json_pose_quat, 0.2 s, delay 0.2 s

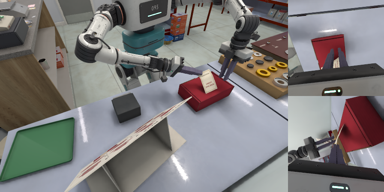R 505 3 152, 62 74 -26, -49 9 -87, 0. L 595 98 131, 3 -1 -100, 98 -19 3, 18. Base. Camera 792 -577 603, -55 41 -73, 62 78 -3
{"right": {"position": [0.505, 0.003, 0.152], "rotation": [0.602, -0.669, 0.430, -0.073], "gripper": 0.000}, "left": {"position": [0.595, 0.098, 0.131], "rotation": [0.014, 0.770, 0.637, 0.010], "gripper": 0.018}, "base": [0.000, 0.000, 0.000]}

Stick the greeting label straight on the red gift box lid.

{"right": {"position": [0.498, 0.005, 0.121]}, "left": {"position": [0.589, 0.073, 0.129]}}
